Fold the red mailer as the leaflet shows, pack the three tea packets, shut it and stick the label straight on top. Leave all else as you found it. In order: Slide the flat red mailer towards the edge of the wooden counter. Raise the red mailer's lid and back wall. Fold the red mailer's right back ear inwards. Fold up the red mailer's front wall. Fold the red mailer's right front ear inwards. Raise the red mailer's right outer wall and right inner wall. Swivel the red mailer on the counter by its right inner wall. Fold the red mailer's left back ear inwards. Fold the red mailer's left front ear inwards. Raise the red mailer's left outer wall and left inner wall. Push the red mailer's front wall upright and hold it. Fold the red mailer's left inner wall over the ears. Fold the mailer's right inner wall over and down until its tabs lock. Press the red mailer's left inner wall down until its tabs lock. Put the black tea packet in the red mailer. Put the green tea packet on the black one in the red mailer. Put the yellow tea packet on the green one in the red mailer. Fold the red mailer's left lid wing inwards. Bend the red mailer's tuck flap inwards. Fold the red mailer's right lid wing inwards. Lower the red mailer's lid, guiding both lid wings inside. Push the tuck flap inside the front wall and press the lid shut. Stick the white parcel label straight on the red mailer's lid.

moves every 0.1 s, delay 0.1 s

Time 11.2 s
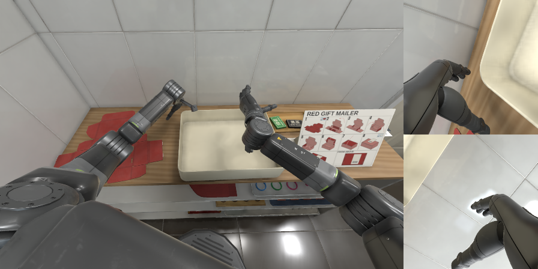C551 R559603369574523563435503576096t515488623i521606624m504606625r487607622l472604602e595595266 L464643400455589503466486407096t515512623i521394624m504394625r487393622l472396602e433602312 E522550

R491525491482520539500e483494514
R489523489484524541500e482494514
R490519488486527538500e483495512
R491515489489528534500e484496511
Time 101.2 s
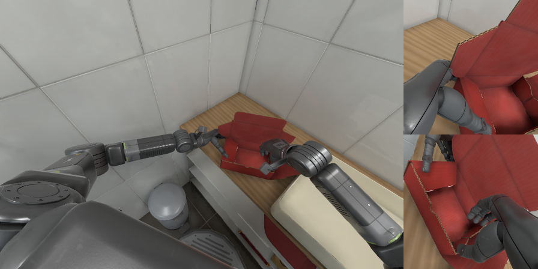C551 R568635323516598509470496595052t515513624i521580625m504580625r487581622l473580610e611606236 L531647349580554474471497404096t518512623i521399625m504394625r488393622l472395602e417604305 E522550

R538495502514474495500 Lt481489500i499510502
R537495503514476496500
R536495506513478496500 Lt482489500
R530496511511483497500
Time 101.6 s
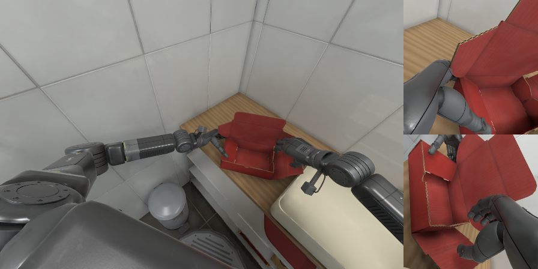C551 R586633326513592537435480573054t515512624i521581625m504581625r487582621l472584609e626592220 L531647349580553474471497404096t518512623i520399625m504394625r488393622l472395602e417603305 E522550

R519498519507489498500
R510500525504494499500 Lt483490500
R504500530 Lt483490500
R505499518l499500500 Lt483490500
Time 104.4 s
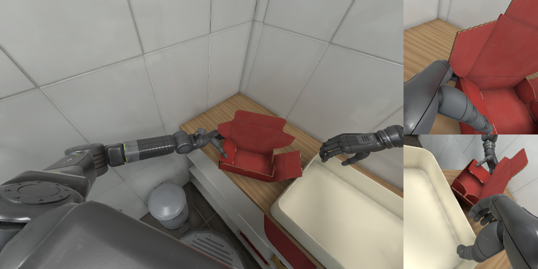C551 R623628318493600502403493523059t515510625i521585626m504583625r487580621l473583609e625578244 L531649349580554474470498404096t521510623i521404626m504394625r488393622l472395602e417604304 E522550

Rt500480498i502515499m502521500r503463454l506458468
Ri502509499m502516499r502478455l504470455 Lt494498500i500504501
Ri501506498m501508499r501495473l502488464 Lt492498500i500502500
Rl500498483 Lt493497500
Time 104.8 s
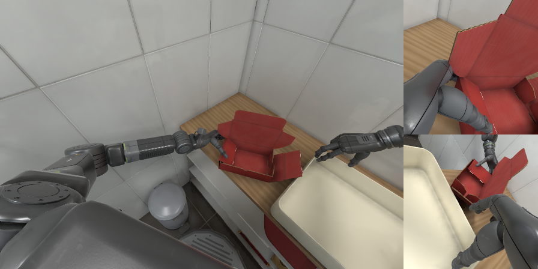C551 R623628318493600502403493523096t515489623i524603625m506606626r490540569l478539567e625578244 L531649349580554474470498404096t521510623i520403626m504394625r488393622l472395602e417604304 E522550

Rr500501497l501500497 Lt492497500
Ri500499501m500499500l500500496 Li500503501
R498501500500504500500t500504501i500492501m500495500
R496504500500510500500i500492501e505503487
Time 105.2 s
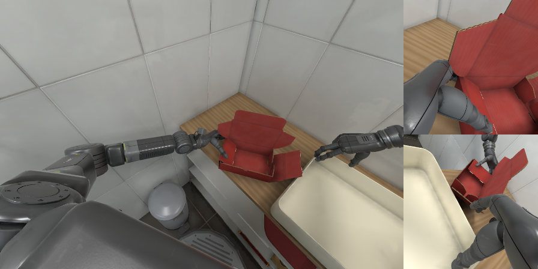C551 R623628318493600502403493525096t515488623i524603625m506605625r490540566l478539560e625578243 L531649349580554474470498405096t521510623i521403626m504394625r488393622l472395602e417604304 E522550

R494505500500514500500i500497500m500495500e507503480 Lt494498500i500503500
R494505500501516500500t500506501m500495500 Lt492497500i500501500
R494507500501516500500i500505498m500495500
R495507501500515500500i500504498 Lt491497500
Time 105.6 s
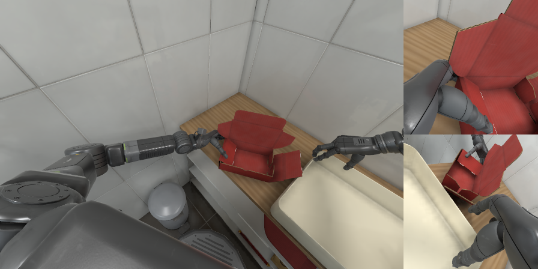C551 R621631318494600503411493546086t515495625i523595627m506598625r490541566l478539559e628580235 L531649349580554474470498405096t521510623i521402626m504394625r488393622l472395602e417604304 E522550

R494510501500512501500t500502500i500504498 Lt492498500
R493514501501508501500
R493517501501504501500t500501500i500507498m500499500
R493518502501502501500t500506501i500505499m500496500r500500498l501501499
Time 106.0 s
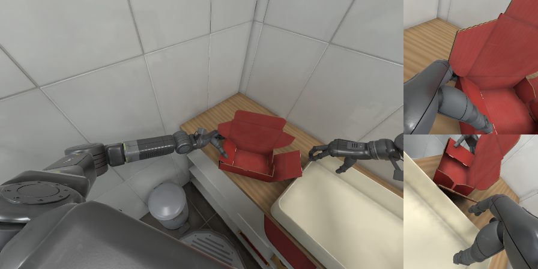C551 R618637319493600505418492557083t515498625i523596627m506597625r490541566l478539559e628583232 L531649349580554474470498405096t521510623i521402626m504394625r488393622l472395602e417604304 E522550

R494514501t500500499i501504498m501500500r500499500l501500500 Lt494498500
R497506500501501500500m500501500 Li500502501
Rt500497499i501500499r500500501l500500501 Lt491498500i500503501
Rt500499500i500501500m499500500
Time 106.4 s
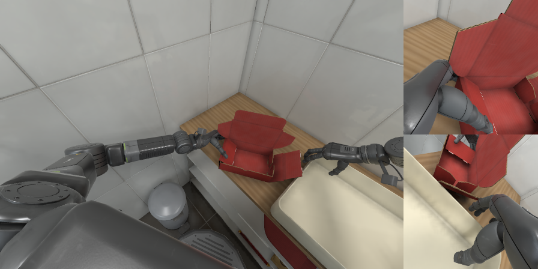C551 R617641319493600506419491558084t515498624i524599625m506596625r490540566l479539559e627585231 L531649349580554474470498405096t522510623i521401626m504394625r488393622l472395602e417604304 E522550

Rt500499500i500497500 Li500503500
hold
R499499500m501500500
R498498500 Li500503501
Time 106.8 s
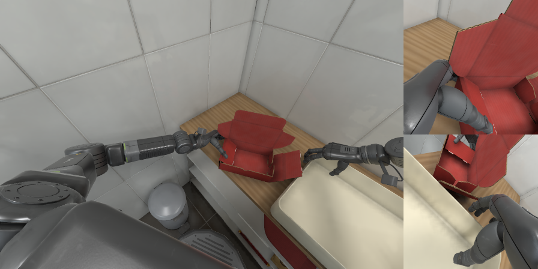C551 R617641319493600506419491558084t515497624i524596626m506596625r490540566l479539560e627585231 L531649349580554474470498405096t521510623i521403626m504394625r488393622l472395602e417604304 E522550

Li500504501
Lt493498500
hold
Lt492497500
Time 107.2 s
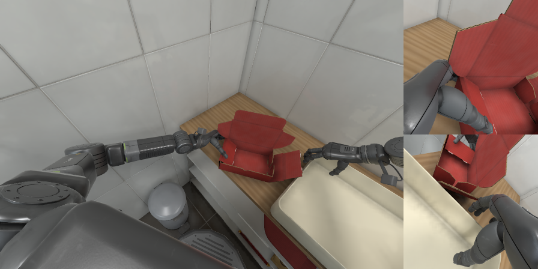C551 R617641320493600506419491558084t515497624i524596626m507596625r490540566l479539560e627585231 L531649349580554474470498405096t521510623i521404626m504394625r488393622l472395602e417604304 E522550

R498498499t500505500i500497500m500497500 Lt492497500i500503501
R491496500499497499500t500510500i500492500m500491500
R483493500498494497500t500513500i500489500m500488500
R476490500498490496500t500506500i500489500m500489500 Li500502500
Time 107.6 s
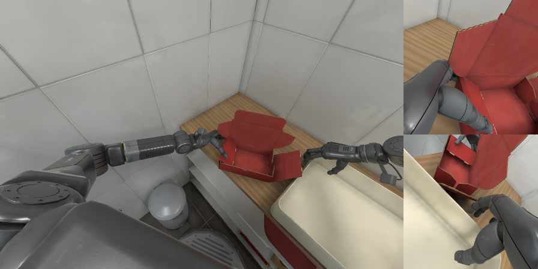C551 R615640320493600504417492555072t515504624i524591626m507590625r490540566l479539560e627585232 L531649349580554474470498404096t521510623i521403627m504394625r488393622l472395602e417604305 E522550

R474488498497488496500t500505500i500496500m500495500 Li500501500
R472488498497488496500t499500500i500501500m499500500e499493510
R472489498498489496500t500506500i500499500m500498500r500500499l500500499e499493509 Li501500500
R475491499499492498500t500511500i500495500m500495499r500500497l500500497 Li500501500
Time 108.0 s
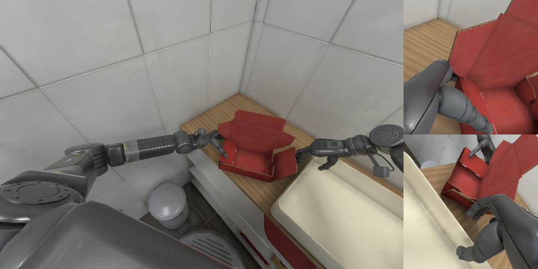C551 R603635319500600500408500540059t515510624i524585626m506583625r490540566l479539560e626582236 L531649349580554474470498405096t521510623i521402626m504394625r488393622l472395602e417604304 E522550

R480493500500495500500t501515499i499492500m500493499l501500497 Li500501500
R487496500500497500500t501513499i499492500m500493499r500500497l501501497
R495498500t500494500i500501500m500503501r500500502l500500502
Rm500506501r500500502l500500502 Li500502501
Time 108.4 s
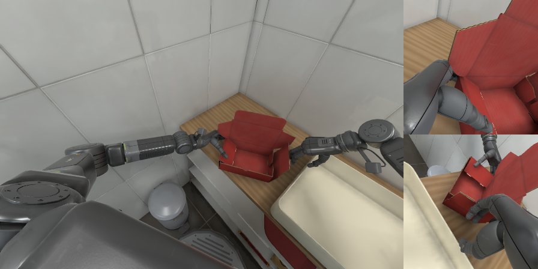C551 R598634319501600500406501535037t516524624i523577626m506575624r490540563l479540556e626583238 L531649349580554474470498405096t521510623i521402626m504394625r488393622l472395602e417604304 E522550

Rm500508501
Rm500505500r500500501l500500501
Li500503501
Li500503500
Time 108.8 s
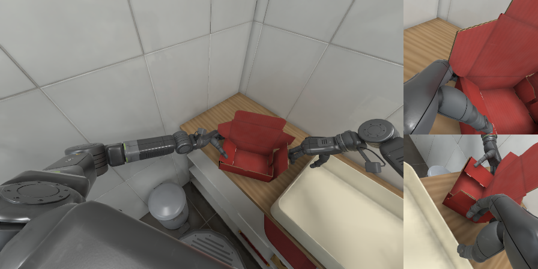C551 R598634319500600500406501535054t515513624i524581626m506583625r490540566l478539559e626583238 L531649349580554474470498405096t521510623i521401626m504394625r488393622l472395602e417604304 E522550

hold
Rm500499500 Li500502500
R494498501500498501500m500498500
R486496504501496503500
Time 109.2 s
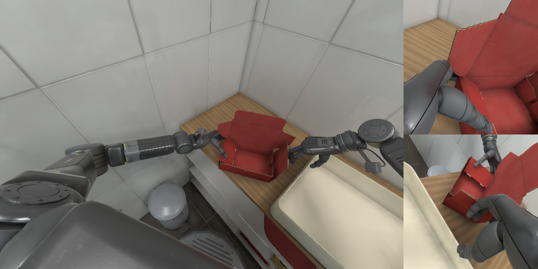C551 R597634319500600500406500535054t515513624i524581626m506583625r490540566l478539559e626583238 L531649349580554474470498405096t521510623i521403626m504394625r488393622l472395602e417604304 E522550

R479496506502496506500
R475499507504497510500m500499500 Li499502501
R474504507505499515500
R473507507506500519500 Li499503501
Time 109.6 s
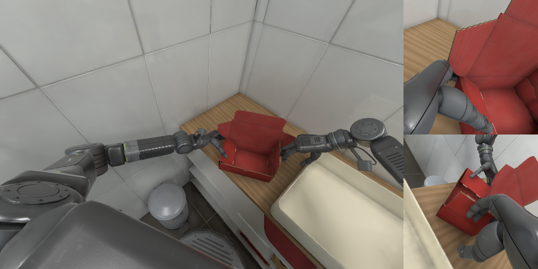C551 R587634323485599504406485530053t515512624i524581626m506580625r490540566l478539559e622587241 L531649349580554474470498405096t521510623i520401626m504394625r488393622l472395602e417604304 E522550

R474512507507500520500
R476517507506500519500m500502500 Li500503500
R479522506505500515500
R483524504504500511500i500503500e485518505 Li501501500
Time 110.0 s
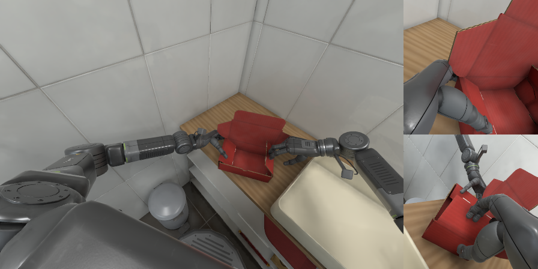C551 R577639326462592512413460528052t515512624i524579625m506580625r490540566l478539559e617595241 L531649349580554474470498404096t521510623i520403626m504394625r488393622l472395602e417604304 E522550

R488524502 Li501503501
R492523501499500497500i500503500
R496516501498500494500i500501500m500502500
R498507500i500499500 Li500502500
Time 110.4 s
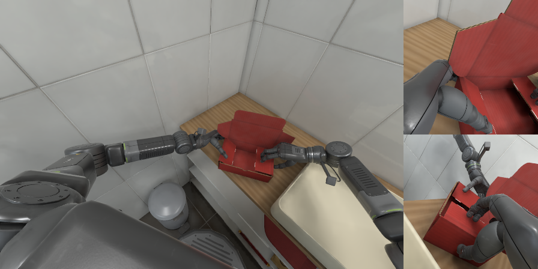C551 R573649327459590513414457527054t515512624i524582625m506582625r490540566l478539559e612601243 L531649349580554474470498404096t521510623i521403626m504394625r488393622l472395602e417604304 E522550

Ri500499500m500501500
Rm500500501 Li500500499
Li500499500
Rt500502500m500501500 Li500500501
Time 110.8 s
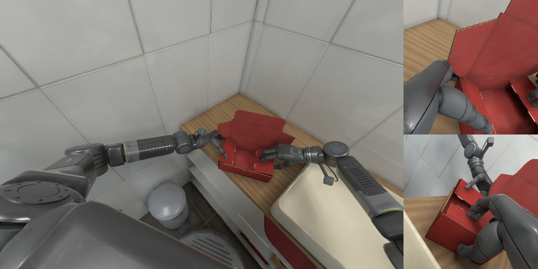C551 R573649327460591513414458527055t515512624i524582625m506583625r490540566l478539559e612601243 L531649349580554474470498405096t521510623i521403626m504394625r488393622l472395602e417604304 E522550

R500500499499500497500t500505500 Li500501501
R500501499499500495500
R499501499498500494500t500504500
R499502499498501494500t500504500i500499500 Li500502500
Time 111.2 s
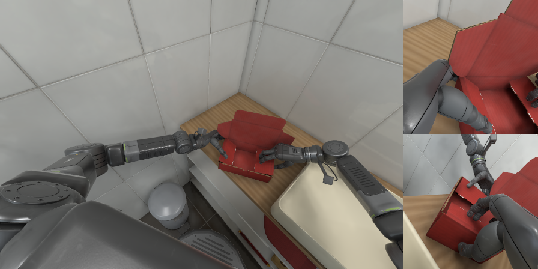C551 R573650327465593511411463528051t515517624i524582625m506584625r490540566l478539559e613600243 L531649349580554474470498404096t521510623i521402626m504394625r488393622l472395602e417604304 E522550

R499502499498501494500i500499500 Li500501500
R499501498498500494500t500503500i501500500 Li500501500
R499501499498500494500t500503500i501500500
R499502499498500494500i500499500
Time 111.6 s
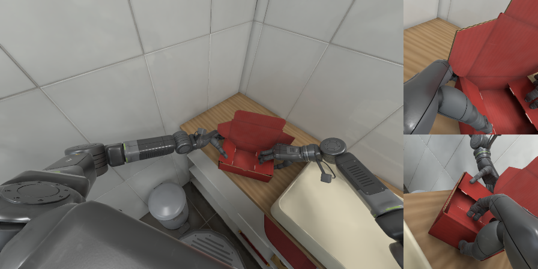C551 R573651327472596509409471530048t515520624i524583625m506584625r490540566l478539559e614598244 L531649349580554474470498405096t521510623i521402626m504394625r488393622l472395602e417604304 E522550

R499502499499500494500t500503500i500499500
R500502499499500494500
R500502499498500494500t500502500
R500502499498500495500t499502500
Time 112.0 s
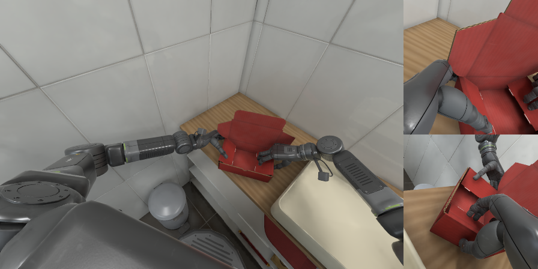C551 R573652327479598507407478530045t516523624i524582625m506584625r490540566l478539559e614597244 L531649349580554474470498405096t521510623i521402626m504394625r488393622l472395602e417604304 E522550

R500502499498500495500t499502500
R500502499498500495500t500502500 Li500502500
R500501499499500495500t500502500
R500501499499500495500t500502500
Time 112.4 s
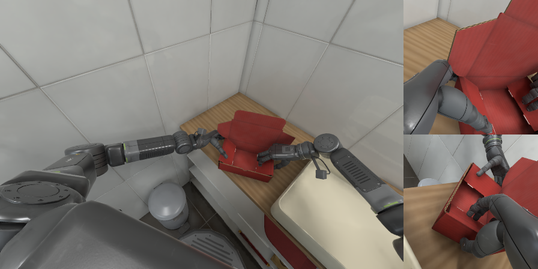C551 R573652326486599504406486531043t515525624i524582625m506584625r490540566l478539559e615596245 L531649349580554474470498405096t521510623i521403626m504394625r488393622l472395602e417604304 E522550

R501501499499500496500t500502500
R501500499499500496500t500502500 Li500502501
R501500499499500496500t500502500
R501501499499500496500t500502500 Li500503501
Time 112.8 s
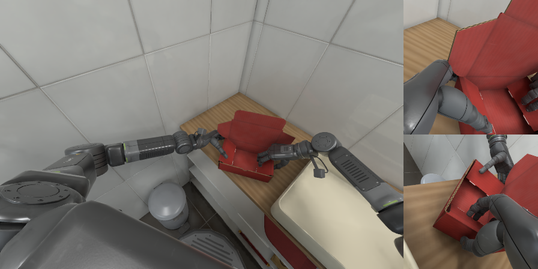C551 R574653326493600503405492531041t515528624i524583625m506584625r490540566l478539559e615594246 L531649349580554474470498405096t521510623i521403626m504394625r488393622l472395602e417604304 E522550

R501501499499500497500t500502500e501495504
R501500499499500497500t500502500
Rt500502500
R502500498499500499500t500502500i499499500
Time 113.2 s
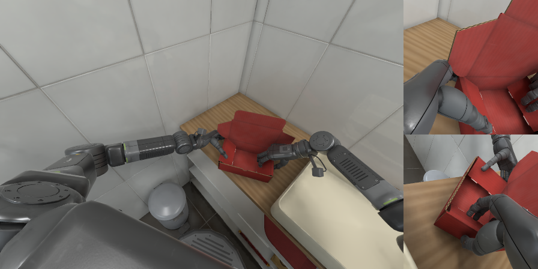C551 R574653326496600501405496531039t515530624i524583625m506584625r490540566l478539559e615593247 L531649349580554474470498404096t521510623i521403626m504394625r488393622l472395602e417604304 E522550

R502500498499500499500t500502500
R502499499500500498500i500499500
R501499499500500498500i500499500m500500501 Li499502500
R502499499t500498500m500499500
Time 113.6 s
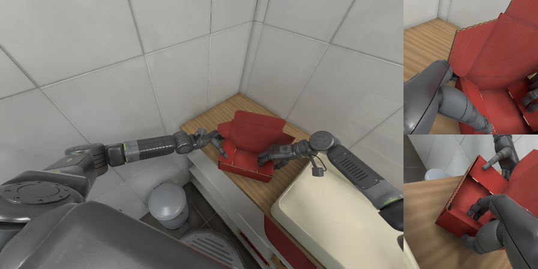C551 R575653326498600501405498531038t516532624i524584625m506585625r490540566l478539559e616593247 L531649349580554474470498404096t521510623i521403626m504394625r488393622l472395602e417604304 E522550

Rt500504498i499495500m500496499r500500499l501500499
R502499499500500499500r500500498l501500498
Rt500504499 Li500502501
R502499498500500499500i500496500m500497500r500501498
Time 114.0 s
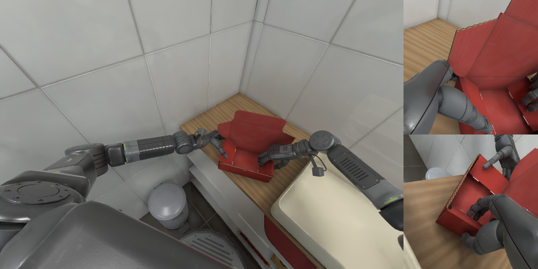C551 R576653326499600500405499531033t516535623i523583625m506583625r490540564l479539558e616592247 L531649349580554474470498405096t521510623i520403626m504394625r488393622l472395602e417604304 E522550

Li500503501
R502499499500500499500l500500499
Rr500500499
R501498499
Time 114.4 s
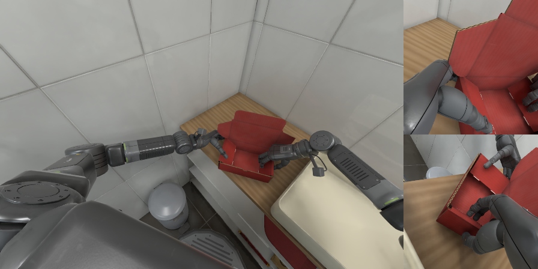C551 R576653325500600500405500531033t516535623i524583625m506583625r490541563l479539557e616592247 L531649349580554474470498405096t521510623i520403626m504394625r488393622l472395602e417604304 E522550

hold
hold
Li501502500
hold
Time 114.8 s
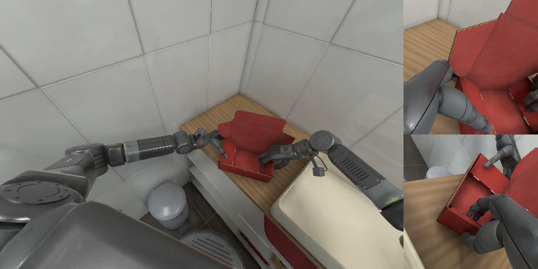C551 R576653325500600500405500531033t516535623i524583625m506583625r490541563l479539557e616592247 L531649349580554474470498404096t521510623i520403626m504394625r488393622l472395602e417604304 E522550

Li501502501
Li500503501
Li500503501
Li500502500
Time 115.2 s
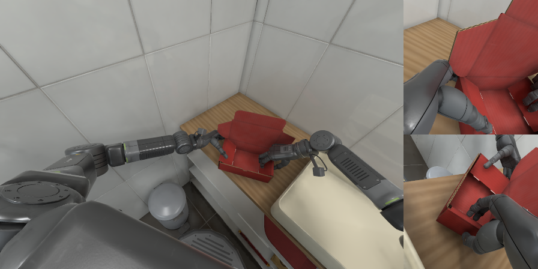C551 R576653325500600500405500531033t516535623i524583625m506583625r490541563l479539557e616592247 L531649349580554474470498404096t521510623i521403627m504394625r488393622l472395602e417604304 E522550

Li500500499
hold
Li500502501
R501499499500500501500
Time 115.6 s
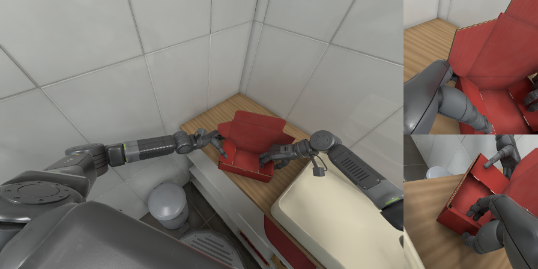C551 R576653325500600500405500531033t516535623i524583625m506583625r490541563l479539557e616592247 L531649349580554474470498405096t521510623i521403626m504394625r488393622l472395602e417604304 E522550

R501499499501500503500 Li499503501
R501499499502500505500 Li499501500
R501498499502500505500
R502498499502500506500t500501500m500498500
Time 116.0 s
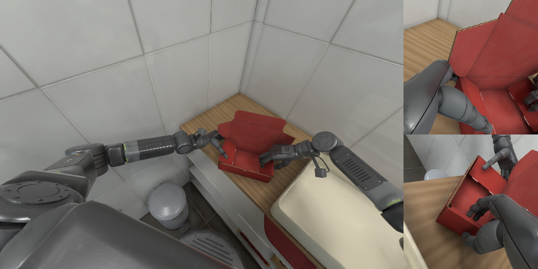C551 R576653325495600501405495531032t516535623i524582625m506583625r490541563l479539557e616593246 L531649349580554474470498404096t521510623i520402626m504394625r488393622l472395602e417604304 E522550

R501498499502500506500 Li500501500
R501498499502500506500i500497500
R501499499502500505500i500496500m500497500
R501499499502500505500 Li500502501
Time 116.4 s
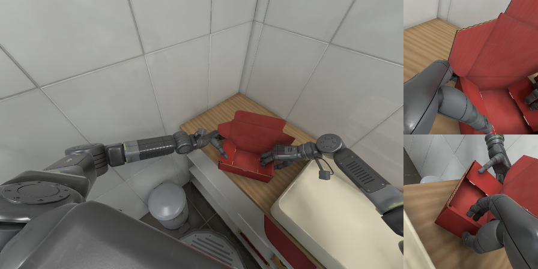C551 R576652325486599504406485531031t516536623i524582625m506582625r490541563l479539557e616595244 L531649349580554474470498405096t521510623i520402626m504394625r488393622l472395602e417604304 E522550

hold
Rt500501500
Li501501500
Li501500499
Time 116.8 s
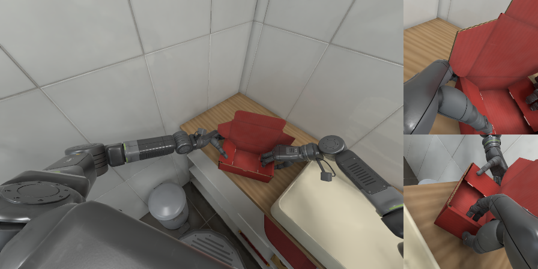C551 R576652325484598505406483531029t516537623i524581626m506581625r490541563l479539557e616595244 L531649349580554474470498405096t521510623i521401626m504394625r488393622l472395602e417604304 E522550

Rt500501500i499496500m500497500 Li501499499
Li500499500
Li500502501
R499499500500500499500m500497499
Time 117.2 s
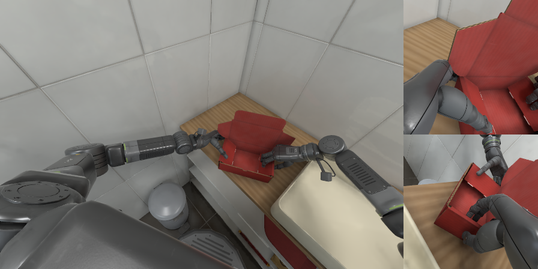C551 R576652325484598505406483531028t516537623i523580626m506580625r490541563l479539557e616595244 L531649349580554474470498405096t521510623i521400626m504394625r488393622l472395602e417604304 E522550

R498500500499500497500t500502499 Li500500499
R498500500499500496500 Li500499499
R497500500499500496500 Li499500500
R498500500499500496500t500503499i500497499 Li500500501
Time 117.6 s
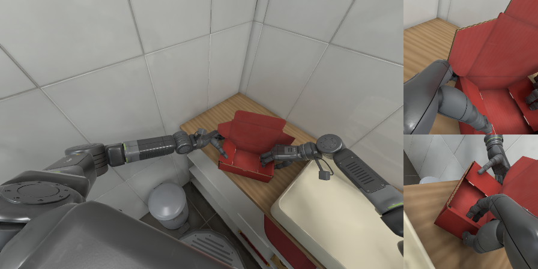C551 R576652326488599504406488531027t516537623i523579626m506579625r490541563l479539557e616595245 L531649349580554474470498405096t521509623i521401625m504394625r488393622l472395602e417604304 E522550

R498500500498500496500t500505499m500498500 Li500499500
R498501500498500496500t500506498i500497499r500500499l500501499 Li500497499
R498501500499500496500t501507498i500497500m500498500 Li500497499
R498501500499500496500t501509497i500496500m500497500r500501498 Li500496499
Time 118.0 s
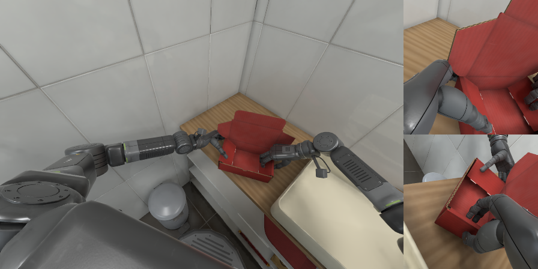C551 R576653326493600502405493531026t516537623i523578625m506578625r490541562l479540556e616594246 L531649349580554474470498405096t520509623i521399625m504394625r488393622l472395602e417604304 E522550

R498500500499500496500t501510497l500500499 Li500498500
R498500500499500497500t501510497i500496500m500497500 Li500498499
R498500500499500498500t501512496i499495499m500496499
R498500499499500498500t501512496i499494500m500495499r500500499 Li500499499
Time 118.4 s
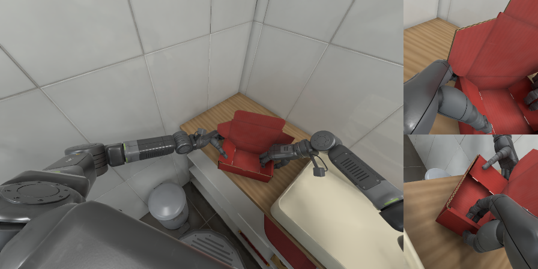C551 R576653326498600501405498531022t516539622i524576625m506576625r490542561l478540555e616593247 L531649349580554474470498405096t520509623i521395624m504394625r488393622l472395602e417604304 E522550

Rt501513495i499494499m500495499l500501499
R498499500500500499500t502514495i500494499m500495499
Rt502515494i500494499m500495499r499500499 Li501497499
Rt502515494i500494499m500495499l501500499 Li501496499
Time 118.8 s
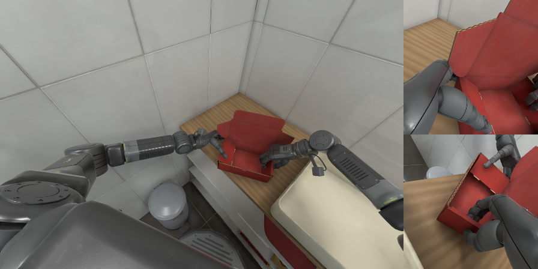C551 R576653326500600500405500531016t516542622i523573625m506573624r490542560l478541554e615592247 L530649349580554474471498404096t520510623i521396625m504394625r488393622l472395602e417604304 E522550

Rt502516494i499493499m500494499r500501499
Rt502517493i499492499r500501499
Rt502518492i499491498m499493498r500501499l500500499 Li500501500
Rt502520491i499490498m499492498r500500499
